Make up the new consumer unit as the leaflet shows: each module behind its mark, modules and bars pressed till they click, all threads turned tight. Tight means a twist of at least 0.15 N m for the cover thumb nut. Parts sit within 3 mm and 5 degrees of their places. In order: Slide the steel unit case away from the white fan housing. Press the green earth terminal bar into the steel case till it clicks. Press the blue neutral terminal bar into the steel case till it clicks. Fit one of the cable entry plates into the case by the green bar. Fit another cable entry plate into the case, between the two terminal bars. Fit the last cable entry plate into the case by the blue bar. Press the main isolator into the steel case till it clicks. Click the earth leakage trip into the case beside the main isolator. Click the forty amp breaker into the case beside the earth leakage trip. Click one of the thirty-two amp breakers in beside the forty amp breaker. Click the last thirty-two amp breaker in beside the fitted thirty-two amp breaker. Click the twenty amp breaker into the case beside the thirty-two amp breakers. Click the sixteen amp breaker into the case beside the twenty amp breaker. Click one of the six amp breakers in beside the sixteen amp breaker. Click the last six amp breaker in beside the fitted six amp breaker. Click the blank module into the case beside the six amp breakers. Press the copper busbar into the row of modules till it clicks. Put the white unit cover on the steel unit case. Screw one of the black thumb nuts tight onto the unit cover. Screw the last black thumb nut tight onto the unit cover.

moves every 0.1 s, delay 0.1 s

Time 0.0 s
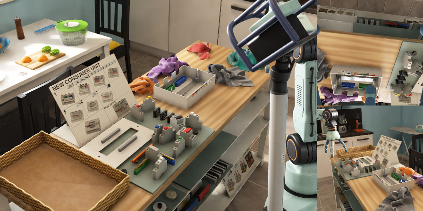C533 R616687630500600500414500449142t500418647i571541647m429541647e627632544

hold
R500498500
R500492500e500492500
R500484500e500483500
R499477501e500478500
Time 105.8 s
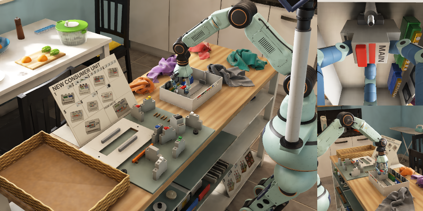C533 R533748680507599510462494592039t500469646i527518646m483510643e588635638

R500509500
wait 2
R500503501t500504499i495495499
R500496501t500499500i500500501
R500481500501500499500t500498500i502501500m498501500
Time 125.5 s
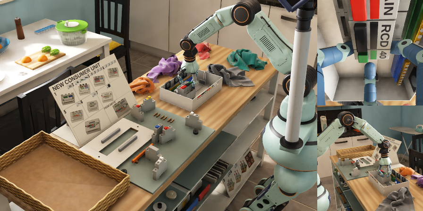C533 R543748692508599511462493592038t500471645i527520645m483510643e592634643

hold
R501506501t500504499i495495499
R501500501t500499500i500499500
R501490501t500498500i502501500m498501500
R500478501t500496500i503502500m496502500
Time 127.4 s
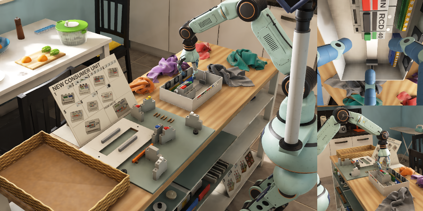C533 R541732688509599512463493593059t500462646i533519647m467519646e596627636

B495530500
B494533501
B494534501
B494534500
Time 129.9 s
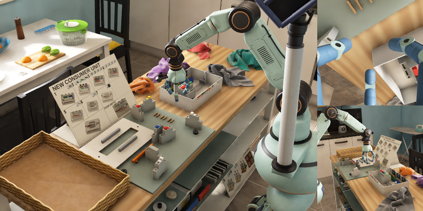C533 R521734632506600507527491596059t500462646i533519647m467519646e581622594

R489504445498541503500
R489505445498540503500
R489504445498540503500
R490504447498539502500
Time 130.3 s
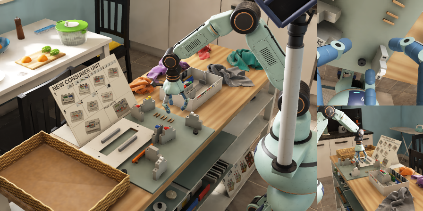C533 R515736607504600502578495562059t500462646i533519647m467519646e579621585

R492506452498535501500
R493508461498529501500
R495508475498519501500
R497507489499509500500
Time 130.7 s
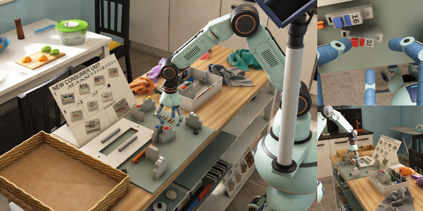C533 R512738587502600499598498518059t500462646i533519647m467519646e577621579

R499505497
hold
R500500500
hold
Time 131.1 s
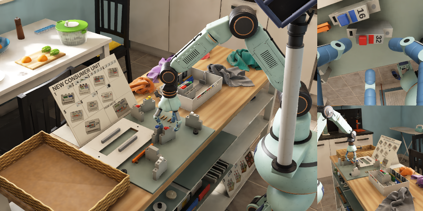C533 R511740586502600498599498514059t500462646i533519647m467519646e576622579

R500500500
R500503500
R500507500499500500500
R500514500
R500519500t500505500i495497500m505497500
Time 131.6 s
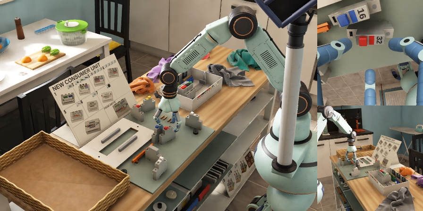C533 R511742586502600497599498514059t500462646i533519647m467519646e574623580

R500517500t500511500i490494500m510494500
R500511500t500511500i490494500m510494500
R500506500t500501500i499499500
Rt500502499i496495498m501499499
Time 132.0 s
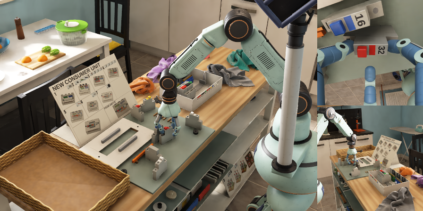C533 R511748586502600497599498514045t500469647i528518648m476514647e571626580

Rt500506497i492491496m504498497
Rt500509497i489490495m506496496
R500499500m505497497
R500495500
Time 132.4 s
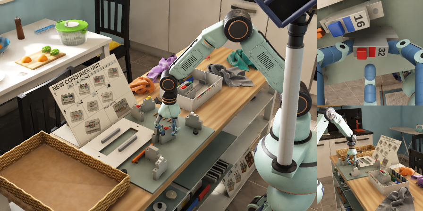C533 R511749586502600497599498514040t500469646i526518646m482510643e571626580

R500489500i492489496m501500500
R500478501
R501469503500499501500
R503461508500496501500
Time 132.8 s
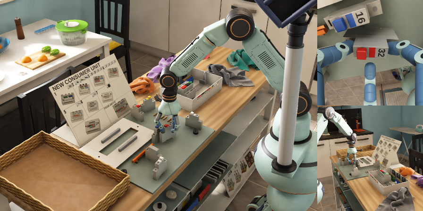C533 R511742586502600497599498514039t500468646i526518646m483510643e576622580

R505458515500493500500
R508462528500487500500i493488496
R511472539500482500500
R514483548500478500500
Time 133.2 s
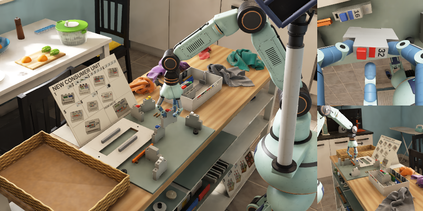C533 R514725595501600497596500529039t500468646i526518646m483510643e586616582

R516492553501475500500
R517497557501473500500
R516500556501473500500i493488496
R517501557501473500500
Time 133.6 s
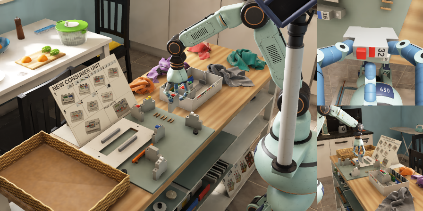C533 R522722619502600498578500563039t500468646i526518646m483510643e589616590

R517500557501473500500
R517500557501473500500
R517500556501474500500
R517500557501473500500i493488497
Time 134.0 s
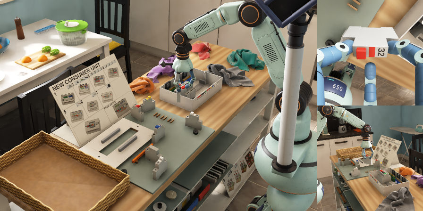C533 R528722641502600499551500586039t500468646i526517646m483510643e589618597

R517501556501473500500
R517501556502473500500
R517500557502473500500
R517500557501473500500
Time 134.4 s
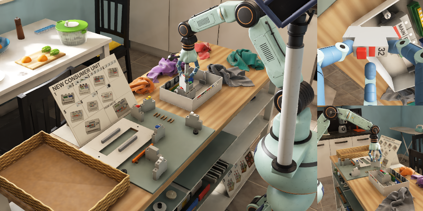C533 R537722669502600501507499600040t500468646i528517647m483510643e590625612

R516501555501474500500
R515504548501477500500
R512506538501482499500
R507507525501488499500
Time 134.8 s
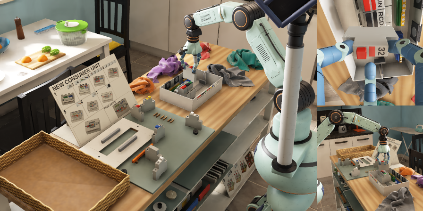C533 R545723692501600502470499596040t500468646i528517647m483510643e590634624

R503508511501494500500
R501505503
R500501500
hold
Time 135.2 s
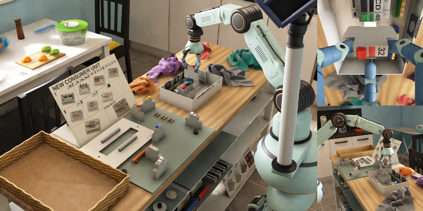C533 R546726697502600502462498593040t500468646i528517647m483510643e590636626

hold
R500503500
R500507500
R500514500500501499500
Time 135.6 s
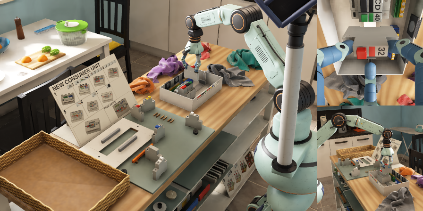C533 R546727697502600503463498593040t500468646i528517647m483510643e590637626

R499520499
R499523499
R500524499
R500522499
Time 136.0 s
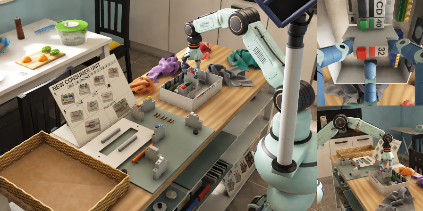C533 R546737697503600503463499593040t500468646i528517647m483510643e588640628

R499520499
R499518500
R500516500
R501513499
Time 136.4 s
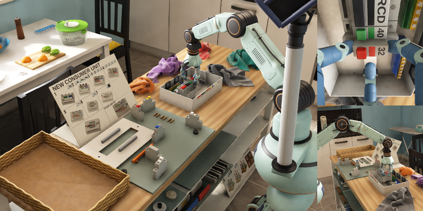C533 R546745696503600503463499593040t500468646i528517647m483510643e586643630

R500509500
R500508500
R501510499
R501511499500500500500i493488496
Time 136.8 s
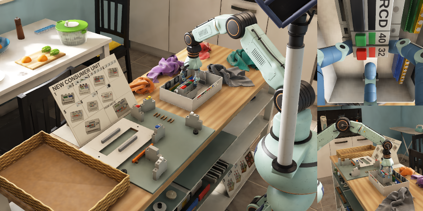C533 R546748696502600503463498593039t500469646i527517646m483510643e586644631

R501511500
R501510500i489493497
hold
R500510500
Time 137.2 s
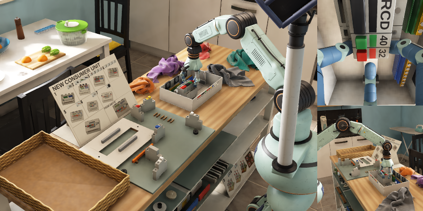C533 R546749696501600503463498593039t500469645i527518645m483510643e586645631

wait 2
R500505500t500504499i495496499
R500498500t500499500i500499500
R500484500t500498500i502500500m498501500
R497470497t500496500i503501500m496502500
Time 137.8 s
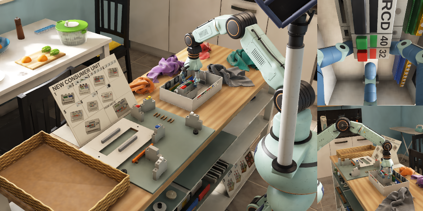C533 R546748696502600502463499593041t500468646i528519646m483510643e586643630

R483469485501501499500t500496500i504502500m495503501
R468479472501502499500t500497500i502501500m490505502
R458490464501503498500t500498501i502500501m490506503
R454497461501503498500i502499501m491505503
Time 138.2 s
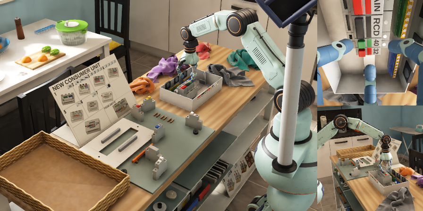C533 R536737688503600504465497594051t500464646i531520646m475514644e582639622

R454500460501503499500t500499501
R453500460502503499500t500499500m497502501
R453500460502503499500m498501500
R454501460501503499500
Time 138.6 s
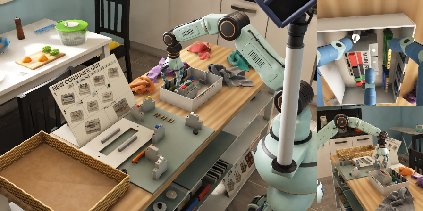C533 R515736670506600507470496595058t500462647i533519647m469518647e572641614

R453501459501502499500
R453500460501502499500
R454500460501503499500
R455501461501503499500
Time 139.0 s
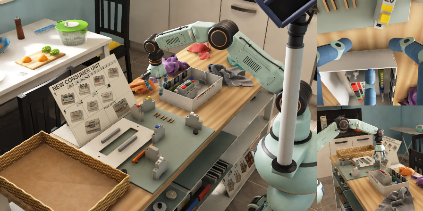C533 R494736652509599508473494596059t500462646i533519647m468519647e560651606

R460503465501502500500
R465506470501502500500
R479508481
R490508491501500500500
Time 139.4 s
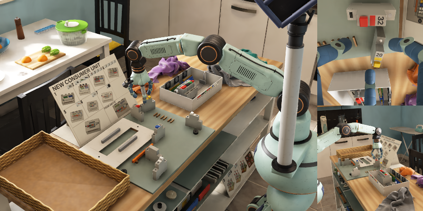C533 R477738638510599509477493597059t500462646i533519647m468519647e550664600

R496504497
R499502499
hold
hold
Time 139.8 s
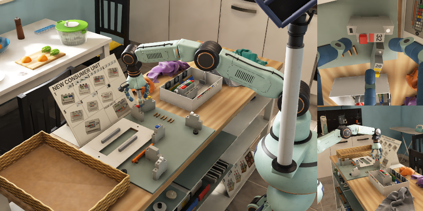C533 R476739637510599510477492597059t500462646i533519647m468519647e550665599

R500503501
R500507501
R500514500
R500519500t500506500i495496500m505497500
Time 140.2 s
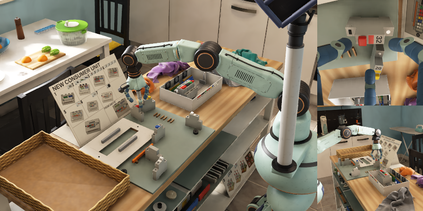C533 R476743637510599510477492597059t500462646i533519647m468519647e549666599

R500518500t500512500i490493500m510494500
R500512500t500512500i489494500m510494500
R500505500t500501500i499499500m504498500
Rt500502498i495494497m501499498
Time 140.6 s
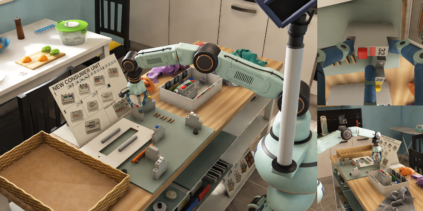C533 R476748637510599510477492597045t500469647i527519648m477513647e549668600

R500502501t500506497i491490495m504497497
Rt500509497i489489495m507496496
R500500500i491490496m506497498
R500495500
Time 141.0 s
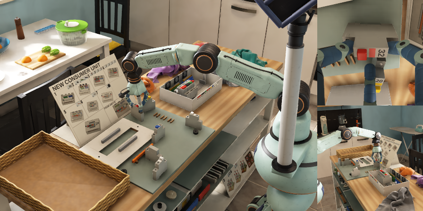C533 R476748637510599510477492597040t500469646i526518646m482510643e549668600

R500488500i492489496
R501476501
R502466502
R508459507
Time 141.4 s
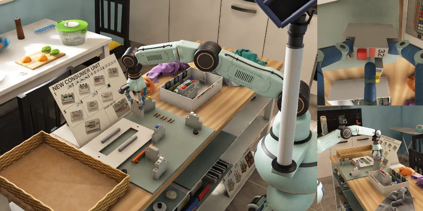C533 R476738637510599510477492597039t500468646i526518646m484510643e550664599

R515458513
R525463523499499500500i492488496
R534473530499498499500
R541485536500497499500
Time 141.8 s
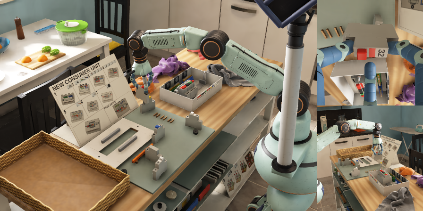C533 R487723646510599510475493597039t500468646i526518646m484510643e558651603

R545493540500497500500
R547498541500497500500i493487496
R547499541500497500500
R546499541500498500500
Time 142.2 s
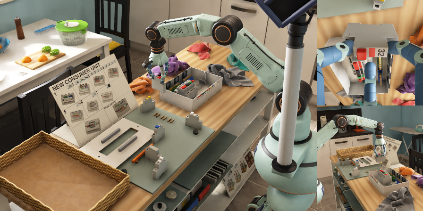C533 R507721664509599510470493595039t500468646i527517646m484510643e571639609

R546500541500498499500
R546500541501497499500
R546500541501497500500
R546500540500497500500
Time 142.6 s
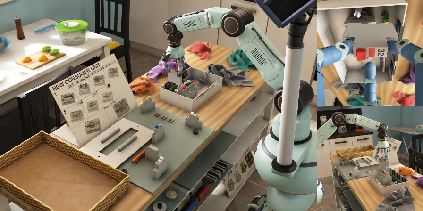C533 R528721682508599511467492594039t500468646i527517646m484510643e581634616

R545500540500497500500
R540503536
R533506529500498499500
R520507518
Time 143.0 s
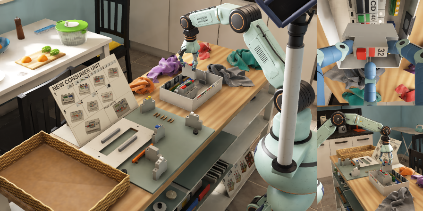C533 R546723698508599511463493593039t500468646i527517646m484510643e589635624

R509507508
R503505503501500500500
hold
hold
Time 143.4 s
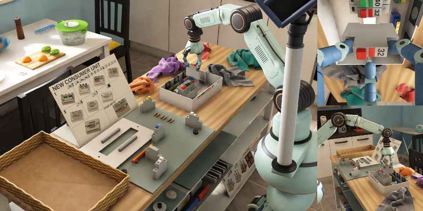C533 R548725700508599511462493592039t500468646i527517646m484510643e589636625

R500500499
Ri493488496
R500503500
R500507500500499499500
R500514499
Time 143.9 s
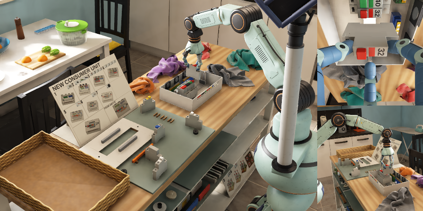C533 R549727700509599511462493592039t500468646i528516646m484510643e589636625

R499520499499499500500
R499523499
R500524499
R500522499
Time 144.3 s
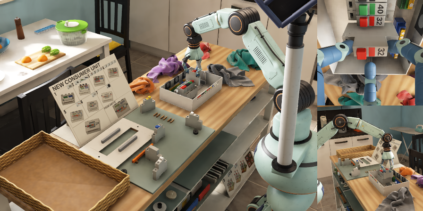C533 R548737700509599510461494592039t500468646i528516646m484510643e587640627

R499519499
R499518499
R500517500
R500512500
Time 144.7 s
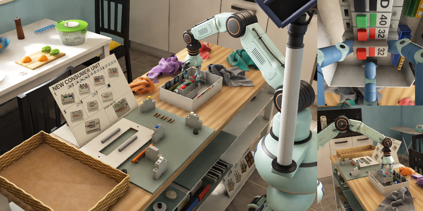C533 R548745700509599511461494592039t500468646i528516646m484510643e586643629

R500509499
R500508499
R501510499
R501511500
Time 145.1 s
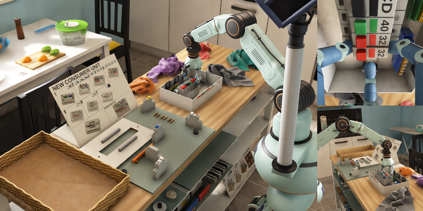C533 R548747699508599511461493592039t500469646i527517646m484510643e585644630

R501511500i494487497
R500509500
hold
R500510500i489492497
